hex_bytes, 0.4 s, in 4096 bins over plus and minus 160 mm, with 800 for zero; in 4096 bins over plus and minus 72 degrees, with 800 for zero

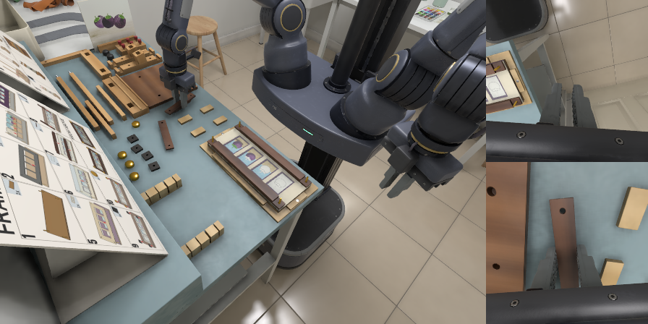R -172 611 765, 0 100 0, 83 0 -56, 23. L 315 419 304, -1 100 -1, 37 0 -93, 13. Base. Camera 634, 5 77 64, 100 -7 0

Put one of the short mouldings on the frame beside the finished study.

7E48CF57E8027FF82CE1E8047FF7FF800800800E2A800800800
